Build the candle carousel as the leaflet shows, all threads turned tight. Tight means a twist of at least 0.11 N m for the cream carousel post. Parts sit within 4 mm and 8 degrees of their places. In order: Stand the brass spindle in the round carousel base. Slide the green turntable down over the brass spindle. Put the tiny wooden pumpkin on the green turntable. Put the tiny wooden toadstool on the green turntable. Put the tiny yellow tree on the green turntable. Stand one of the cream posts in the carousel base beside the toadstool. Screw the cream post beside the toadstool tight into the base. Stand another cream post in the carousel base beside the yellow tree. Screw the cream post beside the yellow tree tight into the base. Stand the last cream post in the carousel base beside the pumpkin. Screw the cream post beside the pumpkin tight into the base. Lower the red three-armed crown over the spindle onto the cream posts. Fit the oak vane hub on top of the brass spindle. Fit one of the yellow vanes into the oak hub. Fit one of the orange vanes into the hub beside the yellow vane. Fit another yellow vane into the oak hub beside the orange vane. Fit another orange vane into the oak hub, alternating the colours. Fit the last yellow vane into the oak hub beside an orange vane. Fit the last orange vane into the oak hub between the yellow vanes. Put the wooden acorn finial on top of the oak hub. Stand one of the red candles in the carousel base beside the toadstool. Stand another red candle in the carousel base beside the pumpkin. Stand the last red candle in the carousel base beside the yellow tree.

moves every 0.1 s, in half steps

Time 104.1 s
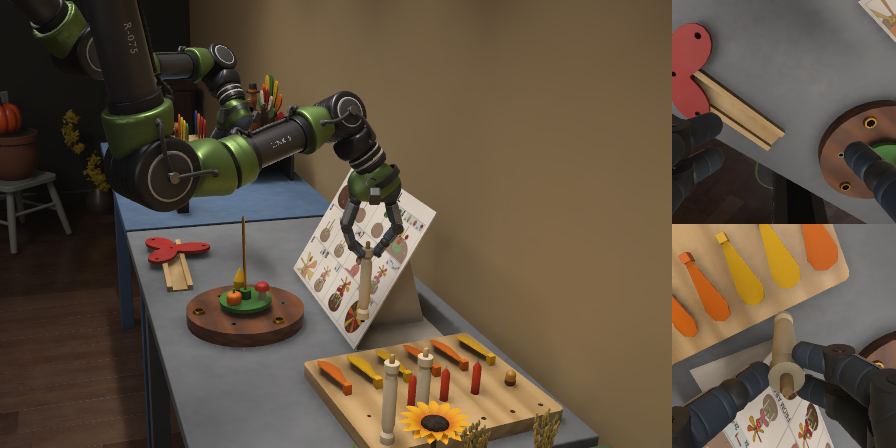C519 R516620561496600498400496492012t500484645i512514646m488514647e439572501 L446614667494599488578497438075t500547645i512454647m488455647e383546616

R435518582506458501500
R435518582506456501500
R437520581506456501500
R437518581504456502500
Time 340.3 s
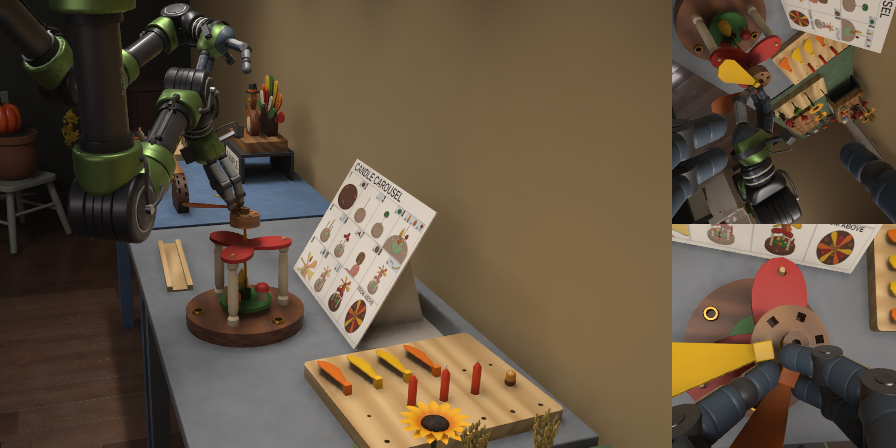C519 R454614601545589493542472414002t500489646i512506645m488511646e422589510 L445564665534562429583445492070t500544645i512457646m488457646e370564633

R503498508500542500500
R503498508500542500500
R503500508502540499500m500493497
R502500503502526499500
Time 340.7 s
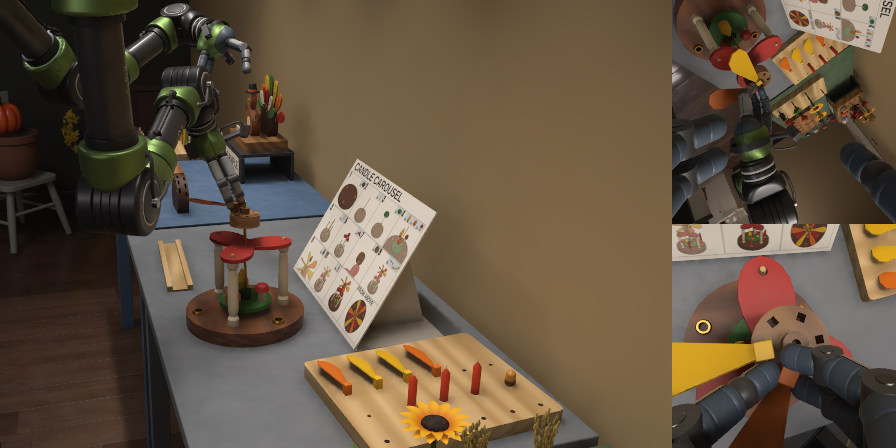C519 R455613603542589482518472406003t500489646i512506645m488511646e423588516 L445564665534562429583445492070t500544645i512457646m488457646e370564633

Rt500504498
R499498498500504500500i500501500
hold
Rt500505498i500499500
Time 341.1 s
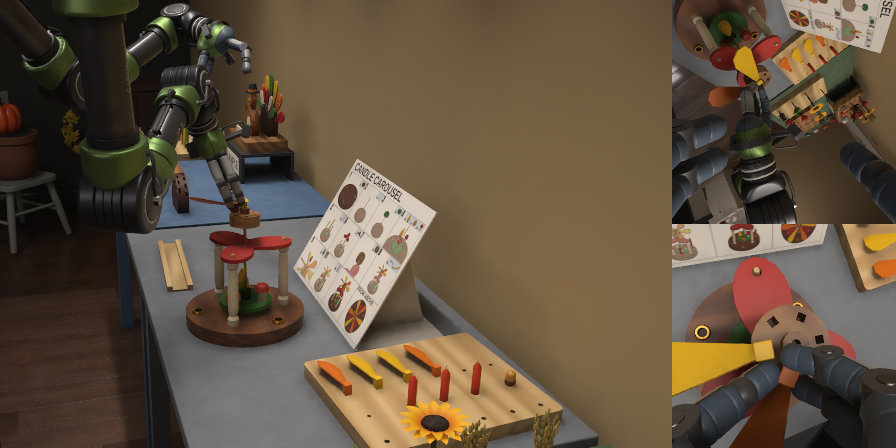C519 R455613603541589479512472405003t500489645i512507645m488511646e423588517 L445564664534562429583445492070t500544645i512457646m488457646e370564633

Rt500506498m500492497
Rt500505499m500494498
Rt500501499i500501500m500498499
Rt500499500i500502500m500501500
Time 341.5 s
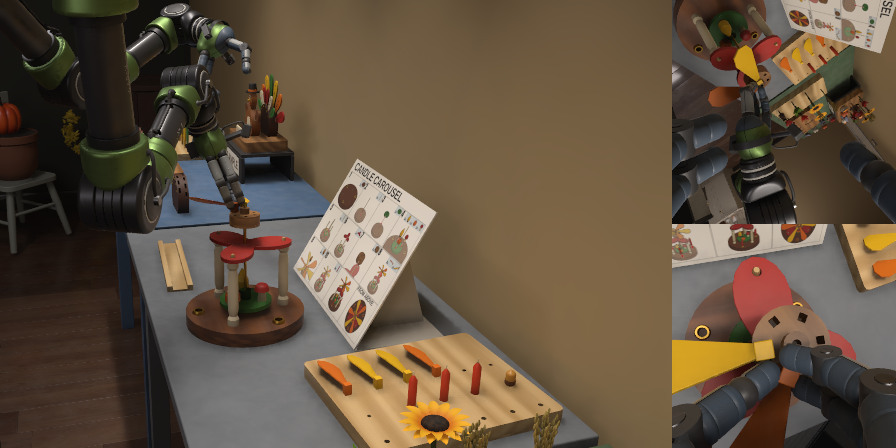C519 R455613603541589479512472405002t500489646i512506645m488512647e423588517 L445564665534561429583445492070t500544645i512457646m488457646e370564633

Rt500497500i500504500m500502500
Rt500497500m500502500
hold
R498496497
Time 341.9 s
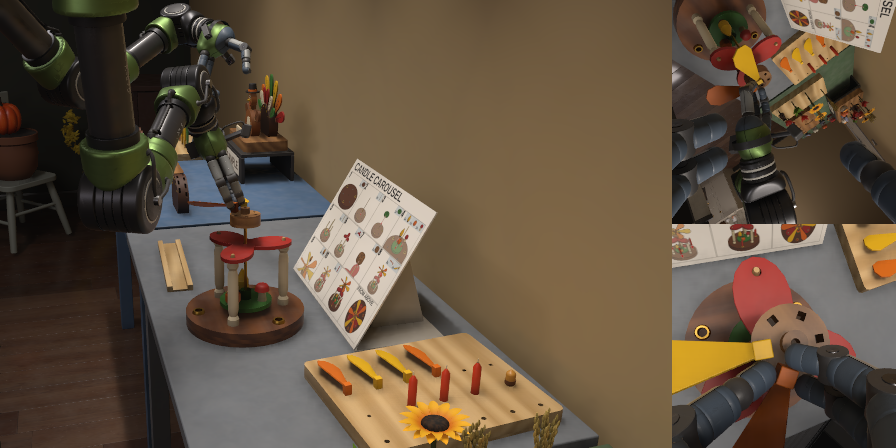C519 R455613603541589479512472405008t500486646i512509645m488514647e423588517 L445564665534562429583445492070t500544645i512457646m488457646e370564633

R490484500t500499500i500503501
R484470501t500496500i500507501m500503500
R491462497501504502500t500495500i500507501m500504500
R508462487503508500500t500496500i500506501
